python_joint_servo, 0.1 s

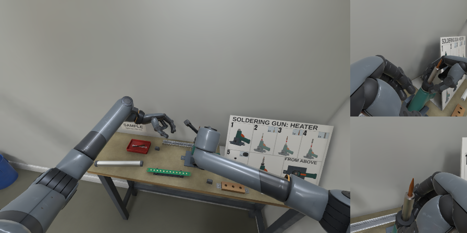R joints 51 33 -70 95 14 -74 125, 644 -4 164, 27 38 -88, 80 -60 -1, 22, tips 15 27 123, 25 67 124, 6 64 123, -13 40 61. L joints 35 34 -15 74 97 -73 0, 625 133 206, -40 -72 -57, -87 49 -1, 28, tips 17 -25 124, 25 -69 125, 6 -69 125, -13 -40 66. Torso joints 703. Base. Camera 134 15 709, 76 14 -63, 18 -98 0
right.servo_j([0.885, 0.577, -1.218, 1.659, 0.250, -1.287, 2.186])
right.gripper.move(0.022)
right.move_thumb(0.015, 0.027, 0.123)
right.move_index(0.025, 0.067, 0.124)
right.move_middle(0.006, 0.064, 0.123)
right.move_ring(-0.013, 0.040, 0.061)
left.servo_j([0.608, 0.593, -0.258, 1.283, 1.697, -1.266, -0.009])
left.gripper.move(0.028)
left.move_thumb(0.017, -0.025, 0.124)
left.move_index(0.025, -0.069, 0.125)
left.move_middle(0.006, -0.069, 0.125)
left.move_ring(-0.013, -0.040, 0.066)
torso.move(0.703)
base.move(0.000, 0.000, 0.000)

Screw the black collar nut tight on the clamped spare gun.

right.servo_j([0.915, 0.372, -1.197, 1.490, 0.210, -1.606, 2.443])
right.gripper.move(0.008)
right.move_thumb(0.019, 0.043, 0.119)
right.move_index(0.024, 0.058, 0.121)
right.move_middle(0.006, 0.060, 0.122)
right.move_ring(-0.013, 0.040, 0.058)
left.servo_j([0.612, 0.591, -0.258, 1.274, 1.698, -1.267, -0.013])
left.gripper.move(0.027)
left.move_index(0.026, -0.069, 0.125)
left.move_middle(0.006, -0.068, 0.125)
